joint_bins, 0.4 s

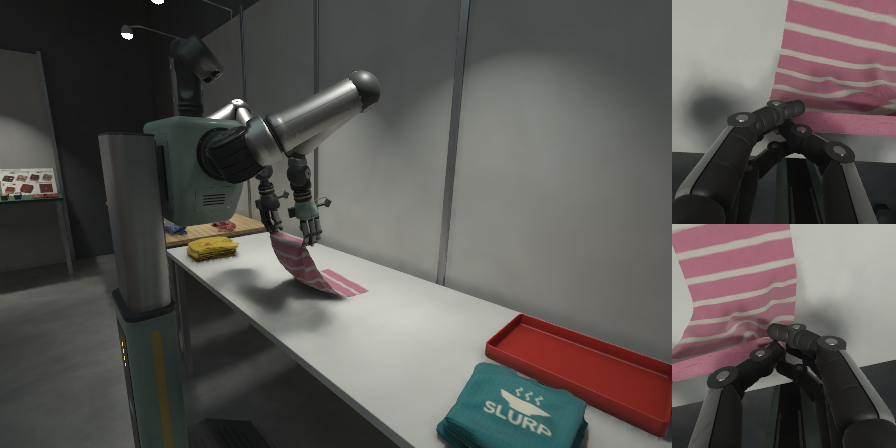R joints 122 25 -120 141 -62 -3 -58, 377 -119 235, 19 0 -98, -21 -98 -4, 1, tips 0 -9 144, 23 -6 141, 0 9 148, -23 -3 144. L joints 123 23 -120 141 -61 -3 -68, 376 111 234, 19 0 -98, -1 -100 0, 0, tips 0 3 142, 23 10 141, 0 -12 149, -23 11 141. Torso joints 808. Base. Camera -274 -970 533, 65 72 -22, 74 -67 1

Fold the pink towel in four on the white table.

124 125 127 131 128 126 133 0 128 128 128 128 128 128 128 128 128 128 128 128 124 126 127 131 128 125 133 0 128 128 128 128 128 128 128 128 128 128 128 128 128 128 128 128
